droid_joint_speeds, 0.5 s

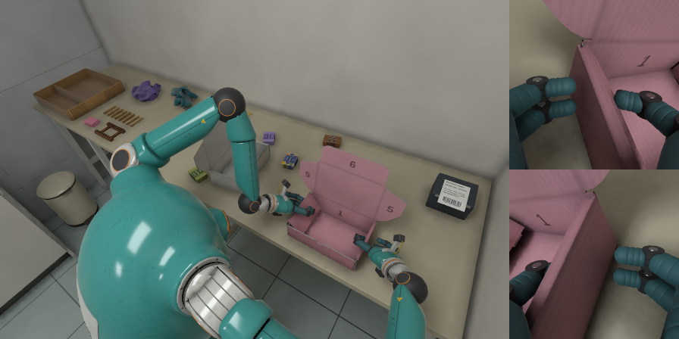R joints 30 79 -23 102 -56 36 -123, 525 -284 38, 48 70 -52, 61 -70 -38, 36, tips 0 -27 130, 12 26 130, -12 25 131. L joints 140 11 -131 122 -152 69 86, 473 -66 49, 81 -27 -52, -12 -95 30, 34, tips 0 27 130, 12 -24 130, -12 -24 130. Torso joints 437. Base. Camera 19 -471 855, 38 59 -71, 78 -61 -10

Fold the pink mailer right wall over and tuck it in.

[0.00, -0.01, -0.01, -0.01, -0.01, 0.00, 0.00, 0.72, 0.000, 0.000, 0.000, 0.000, 0.000, 0.000, 0.000, 0.000, 0.000, -0.13, -0.07, -0.10, -0.04, -0.24, 0.11, 0.12, 0.73, 0.000, 0.000, 0.000, 0.000, 0.000, 0.000, 0.000, 0.000, 0.000, 0.002, 0.000, 0.000, 0.000]
